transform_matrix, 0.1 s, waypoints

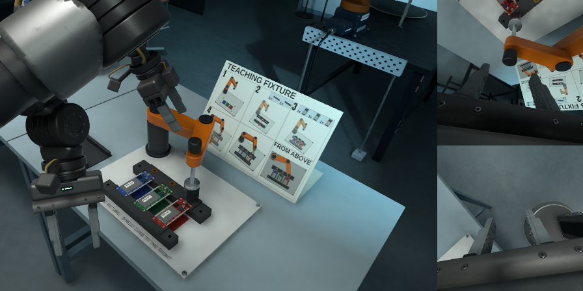R 307 -165 219, -3 -50 -87, -100 6 0, 50. L 560 56 296, 44 -24 -87, 46 89 0, 66. Base. Camera 338 -586 758, 36 70 -62, 92 -39 10
right matrix: -0.055 -0.998 -0.033 0.307 -0.864 0.064 -0.500 -0.165 0.501 0.001 -0.865 0.219; gripper: 0.050
left matrix: -0.768 0.463 0.441 0.560 0.399 0.886 -0.235 0.056 -0.500 -0.005 -0.866 0.296; gripper: 0.066
base: 0.000 0.000 0.000

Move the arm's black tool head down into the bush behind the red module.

done
